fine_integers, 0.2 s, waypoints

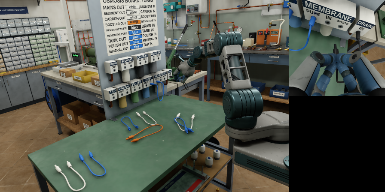R 674 -163 163, 72 -10 -69, -39 -88 -28, 2, tips 0 -9 158, 10 0 159, 0 12 157, -13 0 157. Base. Camera -134 903 538, 69 -64 -34, -70 -71 -8
67427,-16286,16303,-27016,7324,-11959,174,0,-909,15809,964,0,15867,0,1165,15688,-1252,0,15695,0,0,0

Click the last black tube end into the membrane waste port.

69629,-16525,16528,-24556,9625,-11290,0,0,166,15218,-700,0,14963,0,-154,14944,12,0,15023,5,1,1
